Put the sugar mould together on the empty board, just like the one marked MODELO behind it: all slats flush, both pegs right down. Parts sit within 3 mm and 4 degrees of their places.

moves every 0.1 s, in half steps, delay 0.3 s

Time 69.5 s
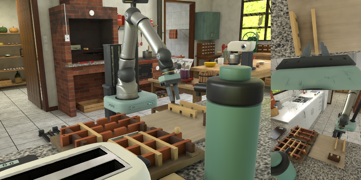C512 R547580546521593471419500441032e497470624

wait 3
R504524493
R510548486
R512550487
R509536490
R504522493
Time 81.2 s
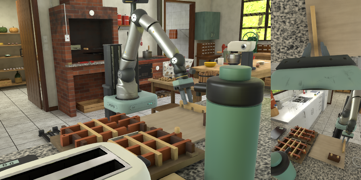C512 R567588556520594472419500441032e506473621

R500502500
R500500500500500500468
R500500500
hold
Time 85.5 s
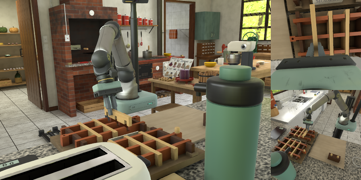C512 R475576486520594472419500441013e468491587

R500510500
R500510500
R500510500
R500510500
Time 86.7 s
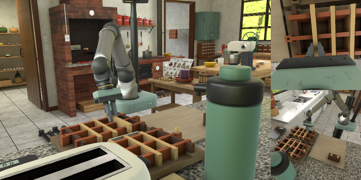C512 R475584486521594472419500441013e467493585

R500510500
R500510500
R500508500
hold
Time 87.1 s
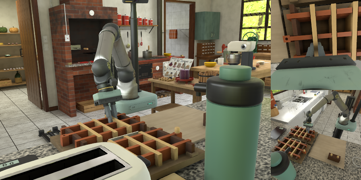C512 R475585486520594472419500441013e467493585

hold
R500502500502500501519
hold
R500502500
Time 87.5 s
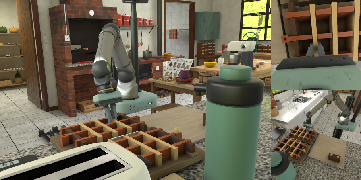C512 R475587486521594472419500441013e467494584

hold
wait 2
R500476500500500500504
R504452501
R524428502
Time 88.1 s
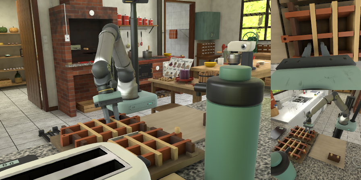C512 R475587486520594473419500441032e467494584

R548418505
R580436509500502500500
R605462511
R617480512500502500500
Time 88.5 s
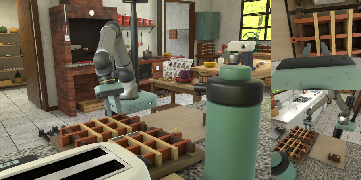C512 R478575486520594473419500441036e469491587

R619486513498504499500
R619490513498504499500
R621492513
R619492513500504500500
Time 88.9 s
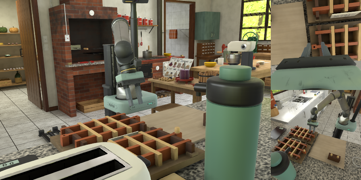C512 R501567489520594472418500443036e479486591

R617492512
R619492513500502500500
R619494511498504499500
R621494511
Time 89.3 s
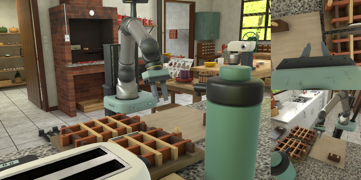C512 R525565491519594471417500445036e491485593

R619496513501502498500
R615506512501502498500
R607516510498502499500
R576522510
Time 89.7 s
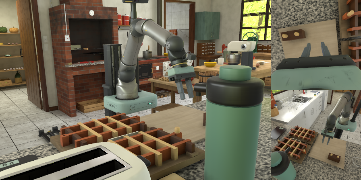C512 R555564495519593470415500447036e504488592

R540524504
R514518502
R506510502
R502502501
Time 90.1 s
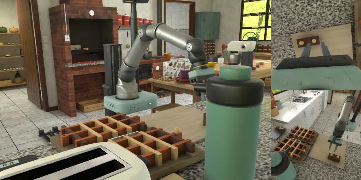C512 R575567497518593469415500448036e516494591

hold
R500502500
hold
hold
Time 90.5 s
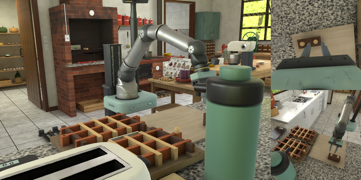C512 R576569497519593469415500448036e518496590

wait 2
R504520493
R509540488
R509542488
R506528491
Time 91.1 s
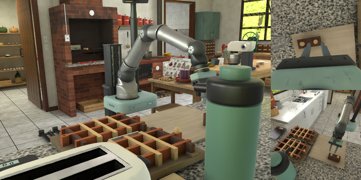C512 R576570497519593469415500448036e518495590

R503518495
R501510496
R501504498
hold
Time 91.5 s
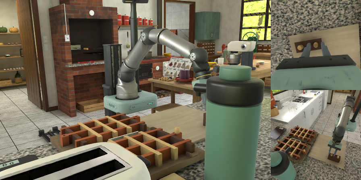C512 R578577495519593469415500448036e520500587

hold
R500500500500502500464
hold
hold
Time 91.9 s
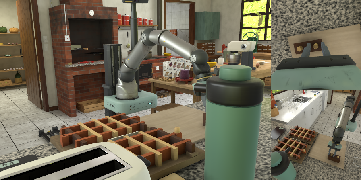C512 R578579494519593469415500448036e520501586

hold
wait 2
R500448500
R494402500
R460400502500504500500
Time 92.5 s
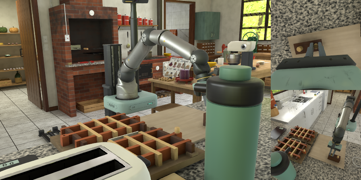C512 R578579494518593469414500449016e520501586

R422430498502510501500
R395458497500516500500
R385480498500520500500
R381494497500522500500
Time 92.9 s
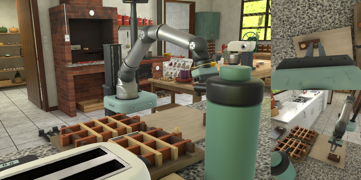C512 R575563494518593468414500450016e517496589

R379498497502522501500
R378500499502522501500
R378502499500522500500
R379504497499522502500
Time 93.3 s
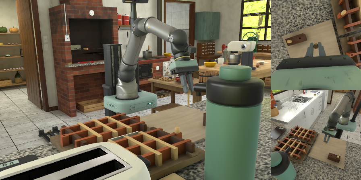C512 R550557494514593466407500463016e506486595

R381508497499520502500
R383516498500518500500e459490506
R390522500500516500500e461496500
R426526499500510500500
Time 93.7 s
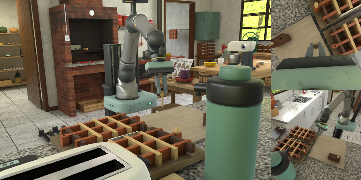C512 R522557493507593465402500479016e497481599

R463526500
R486518498
R496510499
R500504500
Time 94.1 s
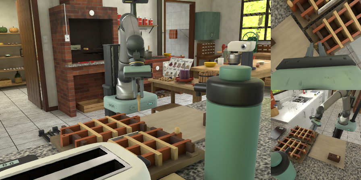C512 R500562493504593464401500490016e490480600

R500502500
hold
hold
hold
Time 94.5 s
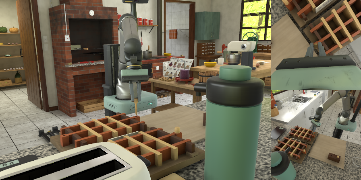C512 R498565493503593464400500490016e489481599

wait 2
R500502500
R500508500502500501500
R500510500504500501500
R500510500
R499510502
R499512502
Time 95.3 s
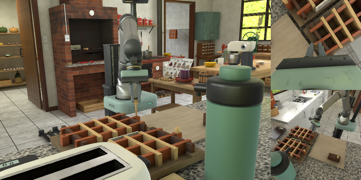C512 R498566493503594465400500490016e489481599

R500510500
R500510500
R500510500
R500510500
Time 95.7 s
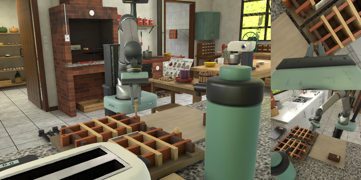C512 R498568493503594466400500490016e489482598

R500510500
R500510500
R500512500
R500512500
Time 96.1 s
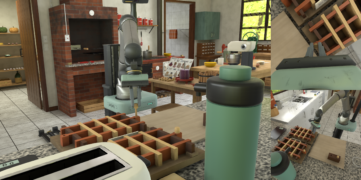C512 R498570493503594466400500490016e489482597

R500510500
R500510500
R500510500
R500510500
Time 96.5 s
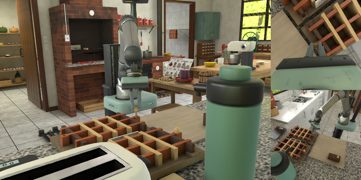C512 R498573493503594466400500490016e489483596

R500510500
R500510500
R500510500
R500510500
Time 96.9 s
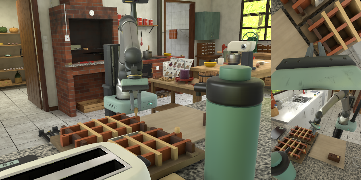C512 R498575493503594466400500490016e490483595

R500512500
R500512500
R500510500
R500510500
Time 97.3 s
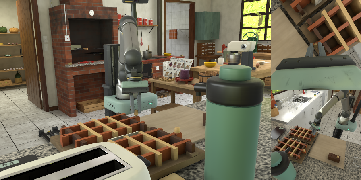C512 R498578493503594466400500490016e490484595

R500508500
hold
hold
R500504500500500500520
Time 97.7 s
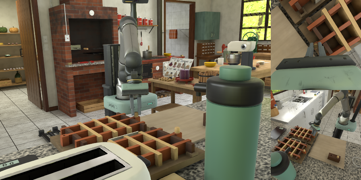C512 R498580493503594466400500490016e490484594

hold
hold
hold
hold
hold
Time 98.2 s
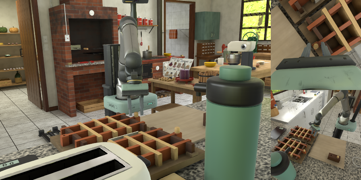C512 R498580493503594465400500490036e490484594

R500476500
R508452502
R545444508498494499500
R588448513494486500500
R613462518492480500500
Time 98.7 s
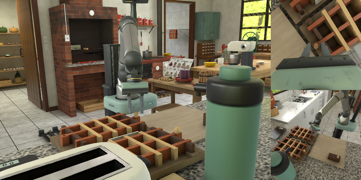C512 R498577493503594465400500490036e490484594

R625476521492478498500
R629488520490476497500
R629490522490476497500
R629490522491476496500
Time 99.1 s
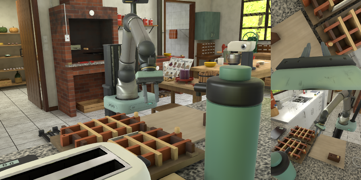C512 R518567496508592462402499479036e494480600

R629492522491474496500
R629494522491474496500
R631494522491476494500
R629502522493478494500
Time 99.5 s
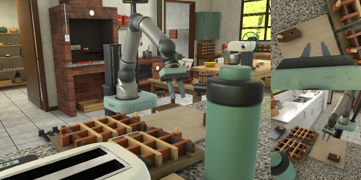C512 R544565500516589458407500463036e501480603

R623510520493480496500
R591520516495486497500
R555524511
R524520504
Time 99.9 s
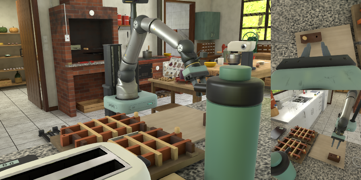C512 R576564506528586457416500445036e510483602

R510514503
hold
R498502499
hold
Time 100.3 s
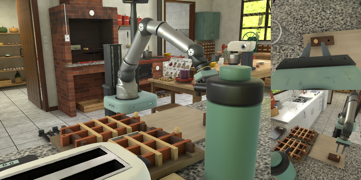C512 R587569508531584456419500442036e516487600

hold
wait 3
R507520489
R514540479
R516542479
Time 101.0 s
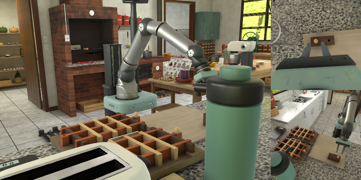C512 R587569508531584456419500442036e517487600

R512528485
R506516491
R503510495
hold
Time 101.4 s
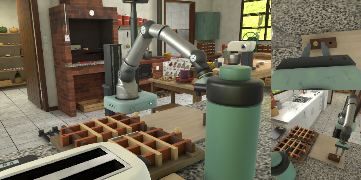C512 R589576505531585457419500442036e520491596

hold
R500500500500498500464
hold
hold
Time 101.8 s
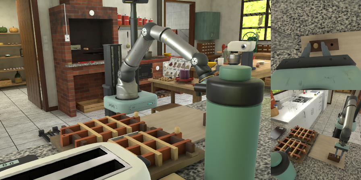C512 R590578503531584456419500442036e521493595

hold
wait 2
R500448500
R493400496500502500500
R456400486500506500500
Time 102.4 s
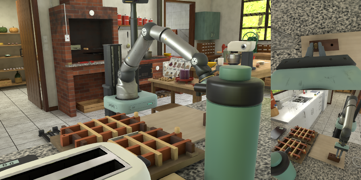C512 R590578503532584457419500441017e520493594

R419430470500512500500
R393458459500514500500
R381480456500516500500
R376496455502520501500
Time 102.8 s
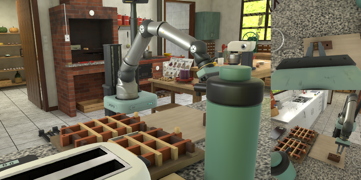C512 R586562502531584456418500443017e516488598

R374498454500520500500
R376500455500520500500
R376502455499522502500
R376500455499522502500
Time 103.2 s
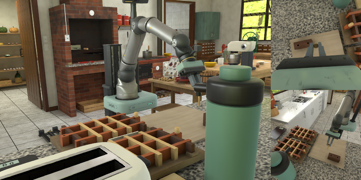C512 R561556492525584453411500454017e506484598

R375500456500522500500
R373502456500524500500
R374502454500524500500
R376500455500522500500
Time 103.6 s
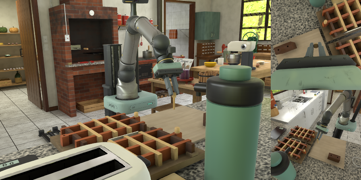C512 R533556482517584449405500468017e498484596

R373500456500522500500
R375502456499522502500
R375502456499522502500
R375500456500522500500
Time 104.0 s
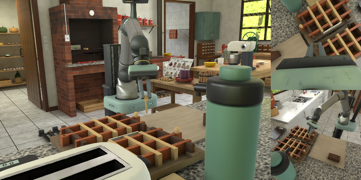C512 R505557472508585447401500486017e491487591

R375500456498522499500
R375502456498520499500
R375504456500518500500
R375510456499518502500
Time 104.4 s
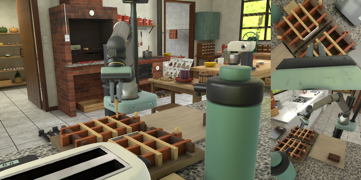C512 R477557462498585447400500503017e483494583

R381518458499518502500
R409526468498512499500
R444532479498506499500
R474520489
